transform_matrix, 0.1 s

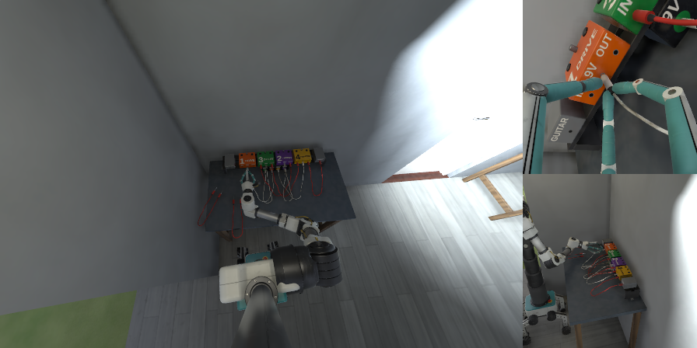R 652 -5 99, 93 -7 -37, -37 3 -93, 10, tips 0 -18 200, 6 7 197, -7 1 197. Base. Camera 40 -14 1189, 47 -7 -88, -15 -99 0
matrix: -0.076 -0.370 0.926 0.652 -0.997 0.028 -0.071 -0.005 0.000 -0.929 -0.371 0.099; gripper: 0.010; thumb: 0.000 -0.018 0.200; index: 0.006 0.007 0.197; middle: -0.007 0.001 0.197
base: 0.000 0.000 0.000

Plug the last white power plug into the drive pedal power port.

matrix: -0.077 -0.370 0.926 0.653 -0.997 0.028 -0.072 -0.007 0.000 -0.929 -0.371 0.100; gripper: 0.026; index: -0.019 0.003 0.187; middle: 0.020 0.001 0.187
